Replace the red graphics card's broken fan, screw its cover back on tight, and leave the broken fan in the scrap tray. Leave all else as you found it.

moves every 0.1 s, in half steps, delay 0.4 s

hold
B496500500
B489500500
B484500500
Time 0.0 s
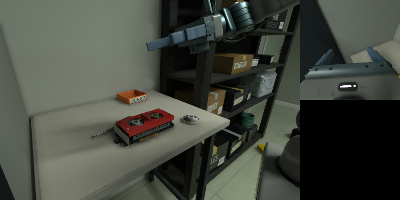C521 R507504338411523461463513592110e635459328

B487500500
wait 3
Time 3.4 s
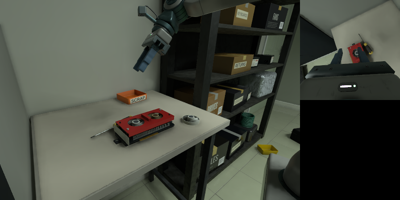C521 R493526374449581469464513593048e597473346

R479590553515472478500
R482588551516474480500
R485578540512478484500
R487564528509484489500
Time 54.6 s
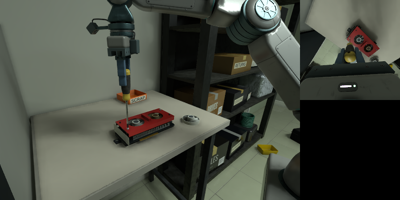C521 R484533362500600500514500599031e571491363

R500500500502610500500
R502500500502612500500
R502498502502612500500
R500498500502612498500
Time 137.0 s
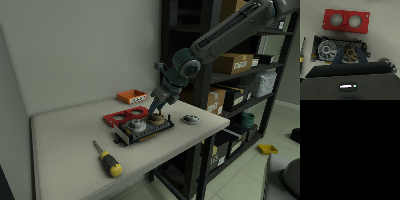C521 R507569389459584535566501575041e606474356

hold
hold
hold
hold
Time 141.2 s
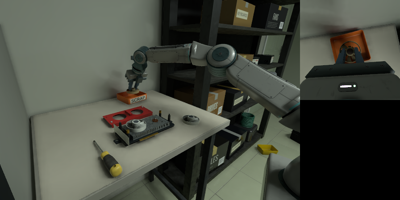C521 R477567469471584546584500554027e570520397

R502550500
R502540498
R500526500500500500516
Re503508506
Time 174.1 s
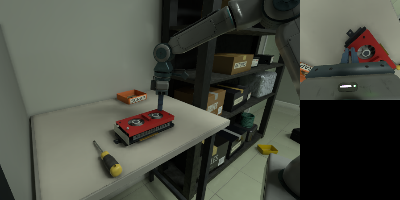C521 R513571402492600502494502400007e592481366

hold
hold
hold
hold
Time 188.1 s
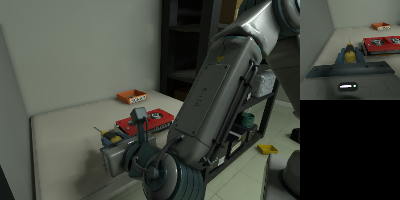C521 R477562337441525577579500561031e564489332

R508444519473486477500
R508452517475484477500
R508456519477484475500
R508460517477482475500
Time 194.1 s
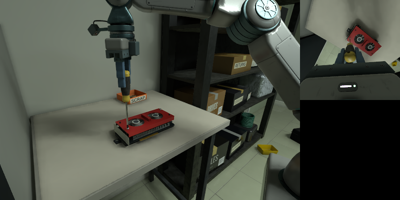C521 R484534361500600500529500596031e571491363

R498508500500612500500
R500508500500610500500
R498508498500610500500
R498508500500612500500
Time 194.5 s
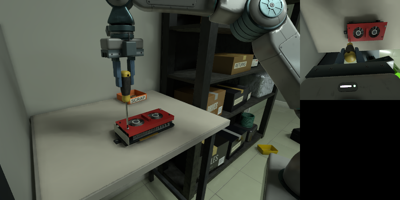C521 R484534361500600500584500555031e571489359

R498508500500612500500
R498508500502612500500
R496508501502612500500
R498508500502612500500
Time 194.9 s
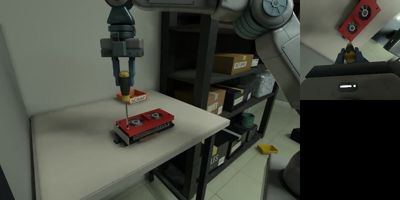C521 R484534361500600500598500479031e571488355

R498508502500610500500
R498508502502610500500
R498508500502612500500
R498508500502612500500
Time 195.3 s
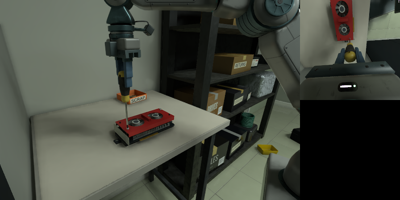C521 R484534361500600500553500415031e571487352

R498508502502612500500
R498508502502612500500
R498508502502612500500
R500508502502612500500
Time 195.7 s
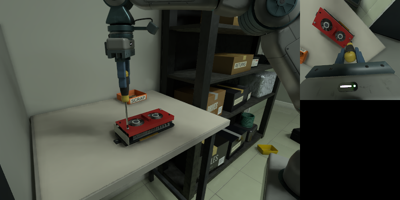C521 R484534361500600500478500403031e570486348

R498508502502610500500
R498508502502610498500
R498508502502612498500
R500508500502612498500
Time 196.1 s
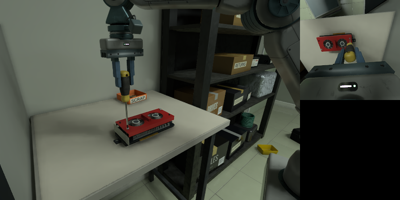C521 R484534361500600500415500448031e570486345

R500508500502612500500
R500508500502612498500
R500508502502612498500
R500508500502608498500e497502492
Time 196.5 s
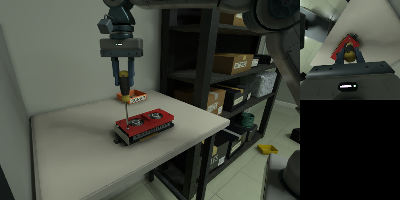C521 R484534361500600500403500524031e569486342

R500508500502598498500
R500508500500584498500
R500508500500564498500
R502508502500546500500
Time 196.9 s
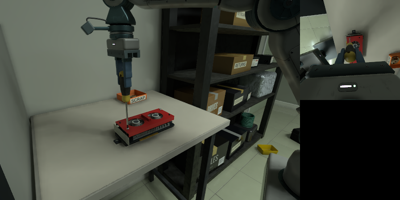C521 R484534361500600500449500586031e568486339

R500508500500526498500
R500508500
hold
hold
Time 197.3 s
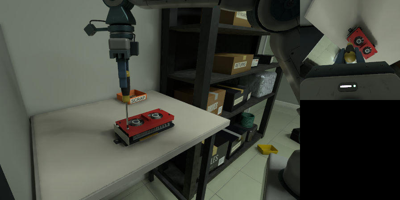C521 R484534361500600500506500600031e568486337

R500498502
R498490502498494498500
R500486502498482500500
R502488500500468502500
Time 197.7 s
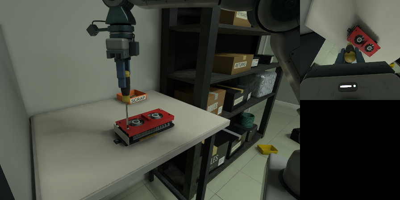C521 R484534361500600501517500598031e568486337

R502494500500448502500
R500498500500430500500
R500498500498412500500
R500498500498396500500
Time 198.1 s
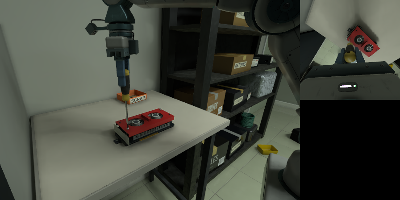C521 R484533361500600500512500599031e567487337

R502498500498390500500
R502498502498388500500
R500498500498388500500
R500500500498388500500
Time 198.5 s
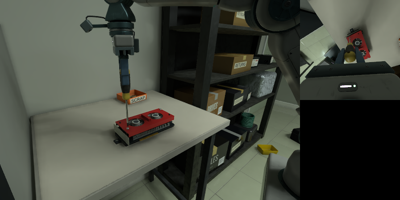C521 R484532361500600500465500594031e568486339

R500500500498388500500
R502500500498388500500
R500498500498388502500
R500498500498388502500
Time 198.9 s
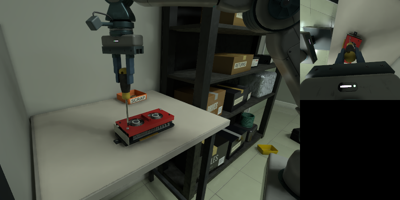C521 R484532361500600500408500539031e569486342

R500498500498388500500
R502500500498388500500
R500500502500388500500
R502498500500388500500
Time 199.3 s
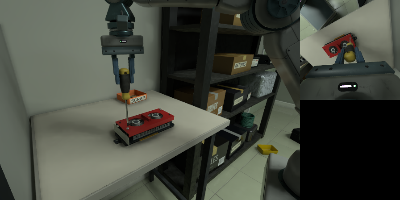C521 R484532361500600500408500461031e570486345

R500498500498388500500
R500498500498388500500
R500498500498388500500
R500498500498388500500
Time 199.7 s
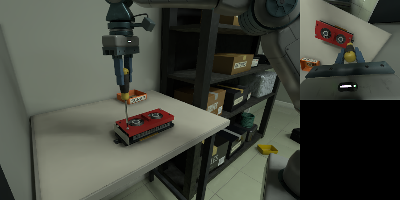C521 R484532361500600500465500406031e570486348

R500500500498388500500
R502500500498388502500
R502498500498386502500
R502496500498386500500
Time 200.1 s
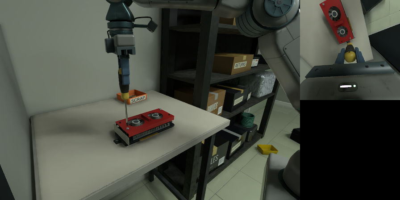C521 R484532361500600500544500410031e570487351

R500498502500388500500
R500500500498388502500
R500498500498388502500
R500498500498388500500
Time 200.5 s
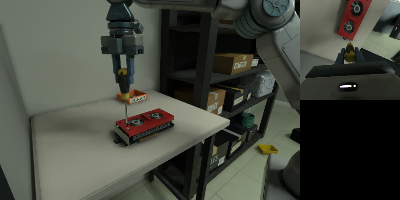C521 R484532361500600500595500470031e571488355

R500500498498388500500
R500500500498390500500
R502498500500402500500
R500498500500420500500
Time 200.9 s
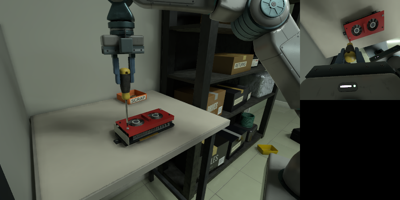C521 R484532361500600500587500548031e571489358

R500498500498452500500
R500498502498482500500
hold
hold
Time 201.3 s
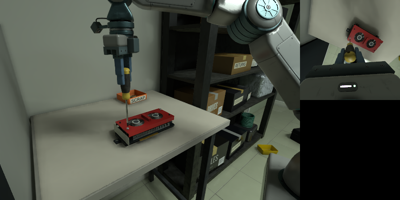C521 R484532361500600500529500596031e571490361

R500504500
R498508500
R500512500
R500514500
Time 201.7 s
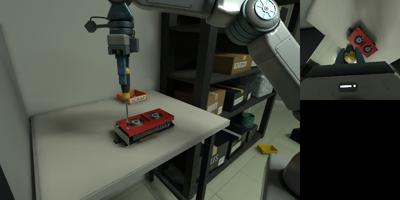C521 R484532361500600500508500600031e570491363

R502508500502514500500
R500504500502532500500
R500504500500554500500
R500504500500570500500
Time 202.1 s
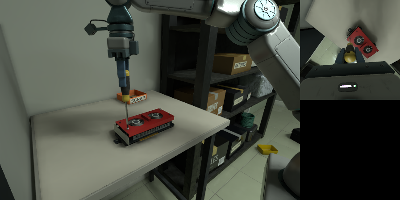C521 R484534361500600500508500600031e570491363

R500504500502588500500
R500504500502602498500
R500504500500610498500
R500506500500612500500
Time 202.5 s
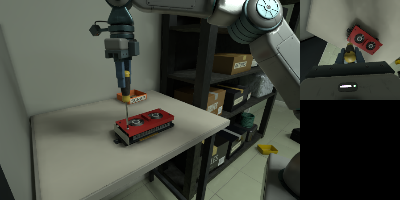C521 R484534361500600500535500594031e571490362

R500506498502612500500
R498506498502612498500
R498506500502612498500
R498506500502612500500
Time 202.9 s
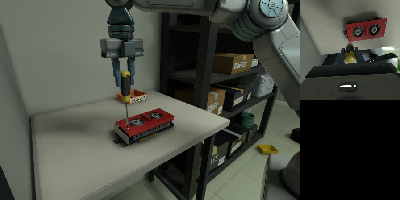C521 R484534362500600500588500547031e571489358

R500506500502610500500
R498506500502610500500
R498506500502612500500
R498506500502612500500
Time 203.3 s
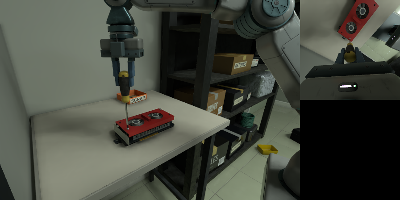C521 R484534361500600500595500470031e571488354

R498506502502612500500
R498506502502612500500
R498506500502612500500
R498506500502612500500
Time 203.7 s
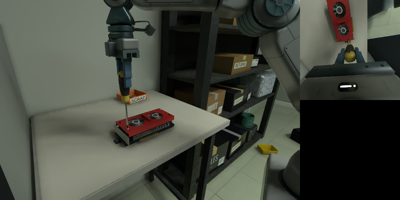C521 R484534361500600500545500411031e571487351

R498506500504610499500
R498506500504610499500
R500506502502612500500
R500506502502612500500
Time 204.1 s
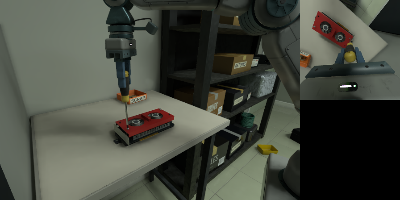C521 R484534361500600499468499405031e570486348

R500506502502612500500
R498506500504612498500
R498506500504612498500
R500506502502612498500
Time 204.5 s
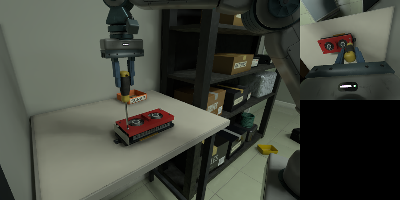C521 R484534361500600499410499456031e570486344

R500506502502610500500
R500506502502610498500
R500506500504612498500
R500506500504610498500
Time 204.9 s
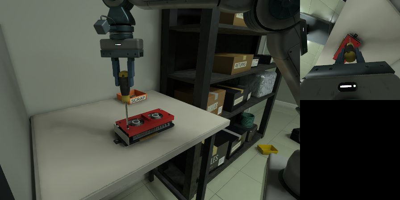C521 R484534361500600500406500533031e569486341

R500506500502598498500
R500506500502584498500
R500506500502564498500
R500504500502546500500
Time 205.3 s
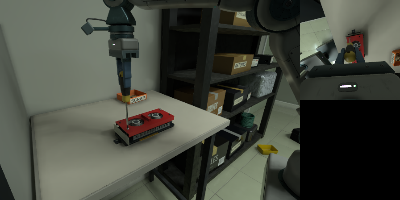C521 R484534361499600500457500590031e568486338

R498504502500526498500
hold
hold
hold
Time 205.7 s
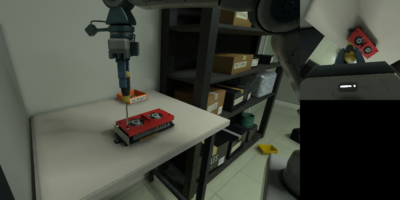C521 R484534361500600500510500600031e567486336

R500496500502498500500
R500490498502494500500
R500486500500482500500
R502490500500468502500
R500496502498450500500
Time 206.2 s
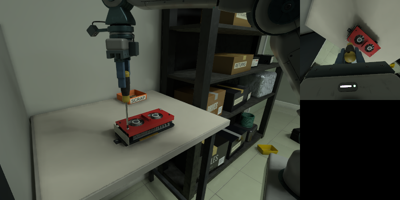C521 R484534361500600499517500598031e567487335

R502496500498430500500
R500498500498410500500
R502498500498396500500
R500498500498390502500
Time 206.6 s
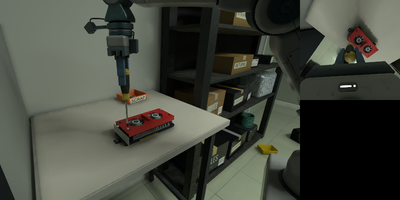C521 R484532361500600500505500600031e567487336

R500498500498388502500
R502498500498388500500
R500500500498388500500
R500500500498388500500
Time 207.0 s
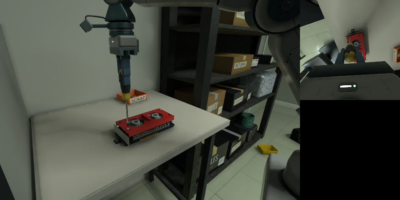C521 R484532361500600500447500585031e567487338

R500498500498388500500
R500498500498388500500
R500500500498388500500
R502500500498388502500
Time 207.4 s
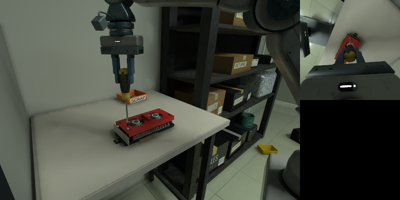C521 R484532361500600500402500520031e568486341

R502498500498388502500
R500498500500388500500
R500498500500388500500
R500500500498388500500
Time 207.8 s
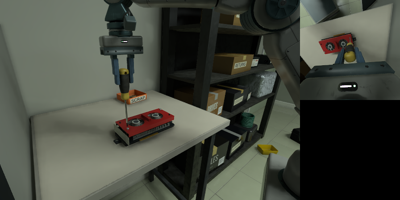C521 R484532361500600500418500443031e569487344

R502498500498388500500e505504524
R500498500498388500500
R500498502498388500500
R500498500498388500500
